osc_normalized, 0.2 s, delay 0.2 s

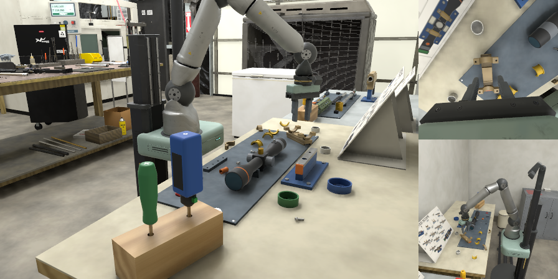R 475 136 92, 0 0 -100, -64 -77 0, 42. Base. Camera 791 -1048 378, -49 82 -30, 86 51 -2

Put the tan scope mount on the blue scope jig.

[0.000, 0.000, 0.000, 0.000, 0.000, 0.000, 0.24, 0.000, 0.000, 0.000]
